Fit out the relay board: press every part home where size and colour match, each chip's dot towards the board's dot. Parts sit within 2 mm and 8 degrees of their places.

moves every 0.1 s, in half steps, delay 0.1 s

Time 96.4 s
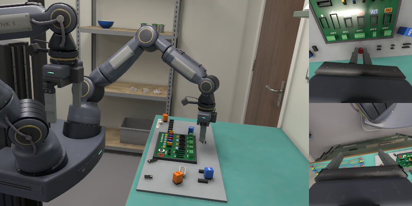C517 R446560417500600500523500597110e370514402 L554614508501600500533500594014e495519541

L414498463500534502500
L412498461500536500500
L412498461500536500500
L414500463500534500500
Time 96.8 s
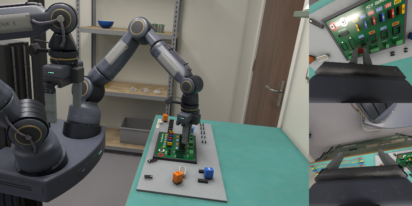C517 R446560417500600500523500597110e370514402 L536614499501600500556500583014e487512542

L414500463500534502500
L420500465500532502500
L428502469500530500500
L448506478500520500500
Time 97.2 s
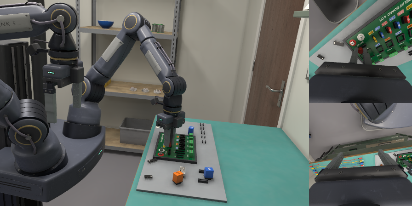C517 R446560417500600500523500597110e370514402 L518615491500600500576499565014e481507540

L472508490500510500500
L490508496
L498504500
hold
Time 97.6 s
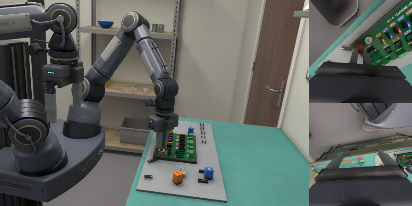C517 R446560417500600500523500597110e370514402 L514616489500600500579499561014e481507539

hold
L498504504
L498512504
L498520502
L498526500
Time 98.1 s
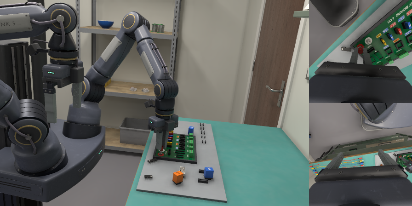C517 R446560417500600500523500597110e370514402 L514617489500600500579499561014e481508539

L498534502
L500542504500502502500
L500530504
L500528504500500500500
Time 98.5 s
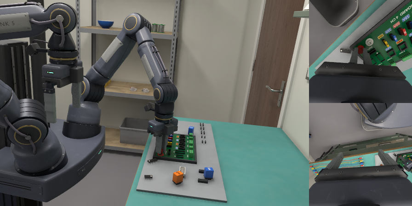C517 R445560417500600500523500597110e370513402 L514621489500600500580500561015e484509537

L500512504
L500498504
L500496504
L498494504
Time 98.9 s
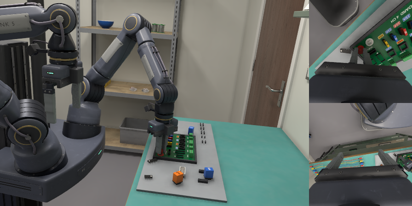C517 R446560417500600500523500597110e370514402 L514621489500600500579500561014e483509538

hold
hold
hold
L498498504502500500516
hold
